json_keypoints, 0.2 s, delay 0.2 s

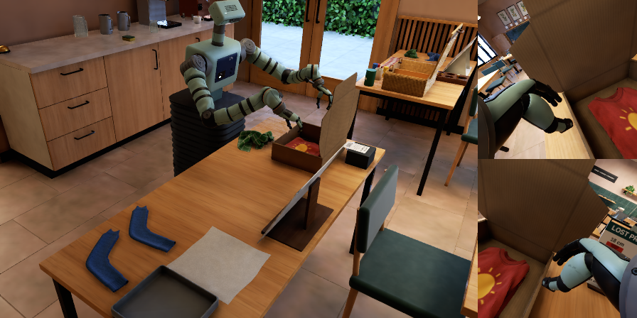R 630 -179 205, 9 37 -92, 99 -11 6, 36, tips 13 15 105, 17 64 105, 4 64 105. L 632 149 205, 9 -37 -92, -99 -10 -6, 36, tips 13 -15 105, 17 -63 105, 4 -64 105. Base. Camera 1295 -1673 968, -47 73 -50, 83 56 2
{"right": {"points": [619.5, -224.0, 316.1, 602.6, -176.1, 203.8, 658.2, -182.0, 206.9], "thumb": [12.8, 15.3, 104.5], "index": [17.2, 63.6, 105.2], "middle": [3.6, 64.3, 105.1]}, "left": {"points": [621.1, 193.1, 316.2, 604.4, 146.1, 203.5, 660.2, 151.5, 207.0], "thumb": [12.7, -14.9, 104.5], "index": [17.4, -63.2, 104.9], "middle": [3.7, -63.9, 105.3]}, "base": [0.0, 0.0, 0.000]}

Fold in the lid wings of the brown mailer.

{"right": {"points": [639.2, -286.9, 338.4, 636.6, -216.8, 237.1, 690.5, -231.4, 241.1], "thumb": [13.0, 15.3, 104.5], "index": [17.1, 63.3, 105.2]}, "left": {"points": [642.7, 255.5, 337.8, 638.6, 185.5, 236.4, 693.0, 199.3, 240.3], "thumb": [12.8, -14.7, 104.5], "index": [17.3, -63.4, 105.2], "middle": [4.0, -63.2, 105.7]}, "base": [0.0, 0.1, 0.000]}
